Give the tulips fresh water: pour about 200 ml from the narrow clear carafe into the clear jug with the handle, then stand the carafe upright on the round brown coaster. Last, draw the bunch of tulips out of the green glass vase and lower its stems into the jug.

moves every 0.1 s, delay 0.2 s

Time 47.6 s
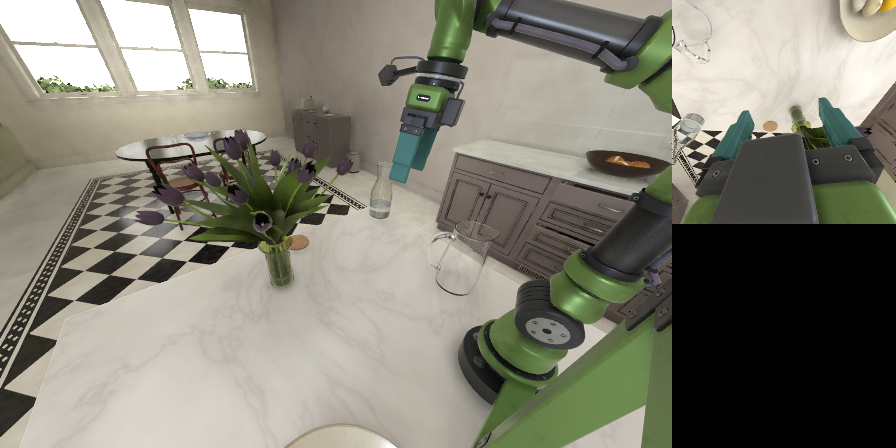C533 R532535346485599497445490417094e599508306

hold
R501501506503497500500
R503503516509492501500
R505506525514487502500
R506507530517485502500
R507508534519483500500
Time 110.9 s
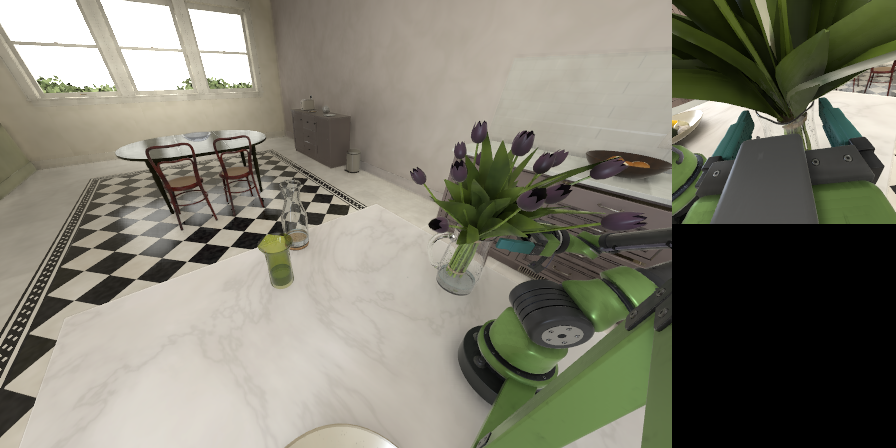C533 R606587375402496522522500598094e654537305

R526508494
R526505494
R520504496
R511502498
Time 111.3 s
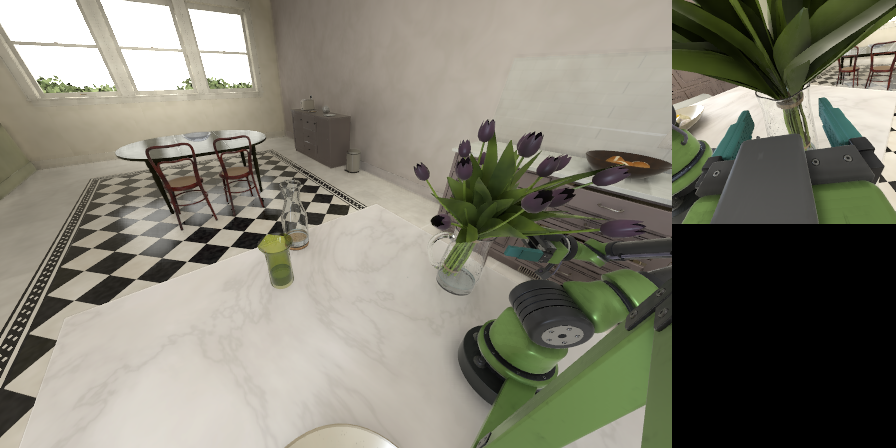C533 R614592373402496522522500598094e658542303

hold
hold
hold
hold
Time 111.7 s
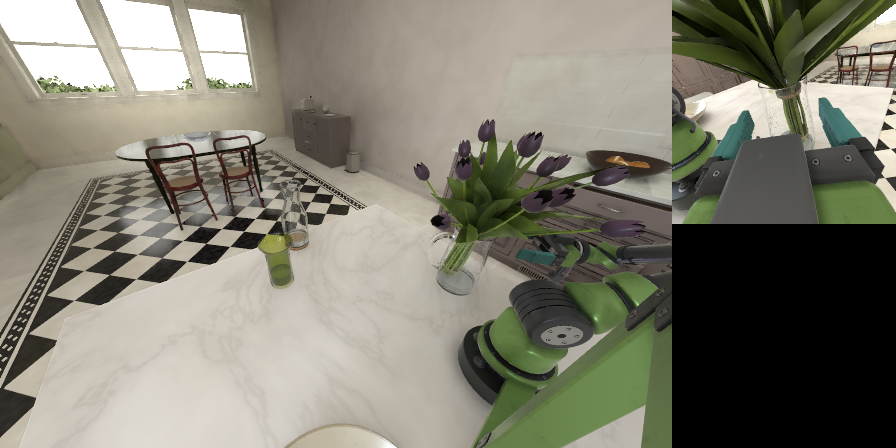C533 R620593371402496522522500598094e659544302

hold
hold
hold
hold
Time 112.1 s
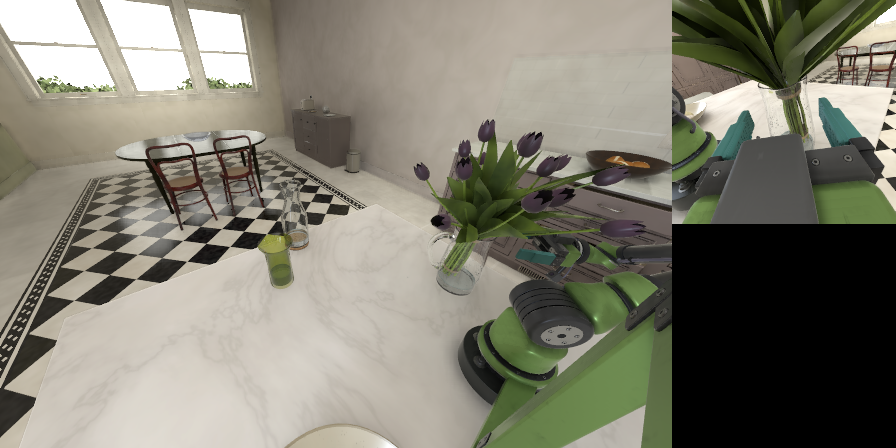C533 R620593371402496522522500598094e659544302

hold
hold
hold
hold
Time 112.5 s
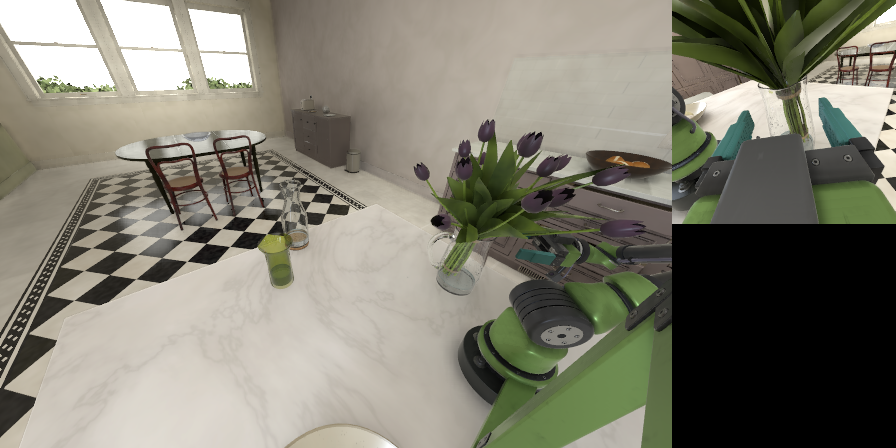C533 R620593371402496522522500598094e659544302

hold
hold
hold
hold
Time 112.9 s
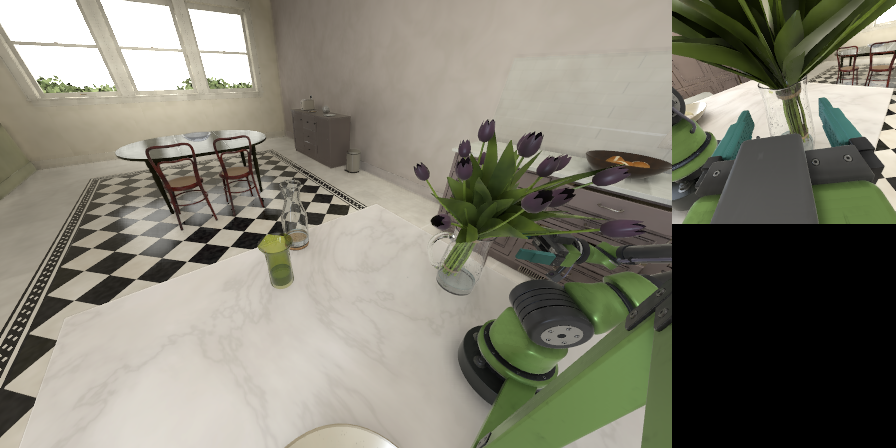C533 R620593371402496522522500598094e659544302

hold
hold
hold
hold
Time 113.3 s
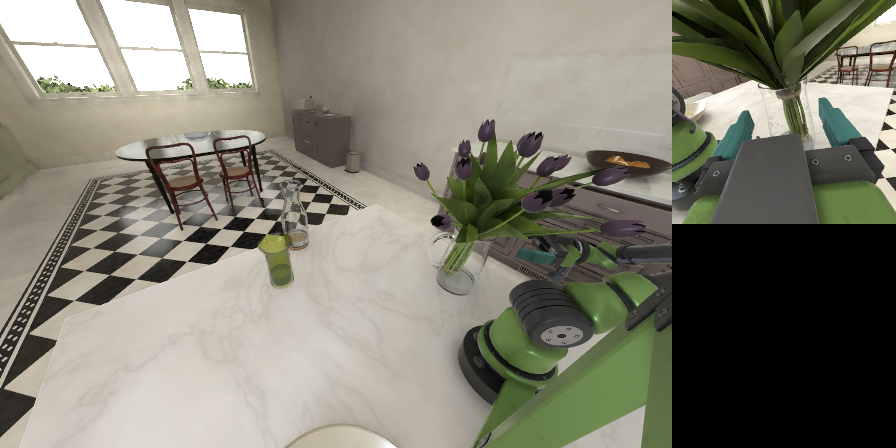C533 R620593371402496522522500598094e659544302

hold
hold
hold
hold
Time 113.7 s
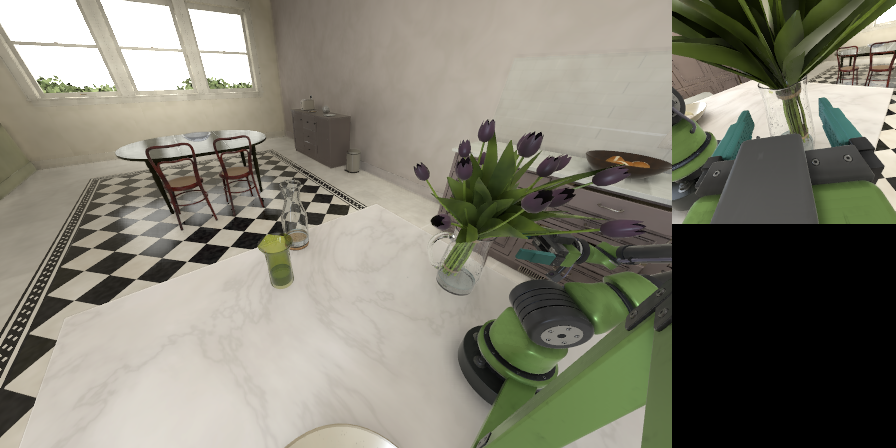C533 R620593371402496522522500598094e659544302

hold
hold
hold
hold
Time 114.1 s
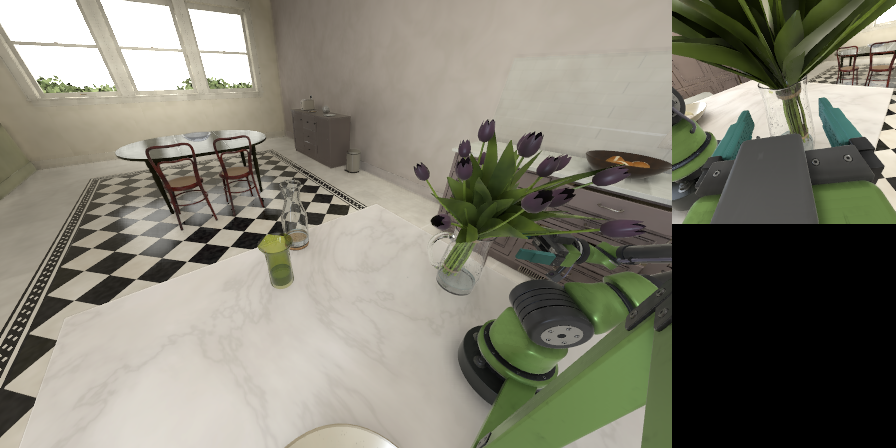C533 R620593371402496522522500598094e659544302

hold
hold
hold
hold
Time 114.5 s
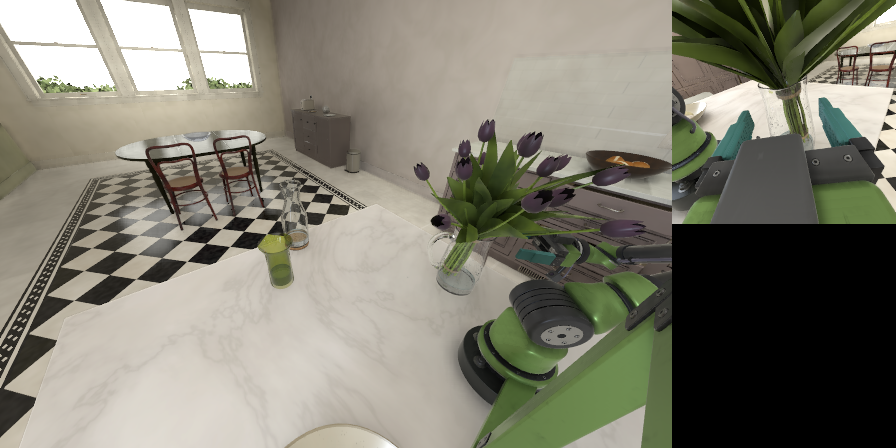C533 R620593371402496522522500598094e659544302

hold
hold
hold
hold
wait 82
done
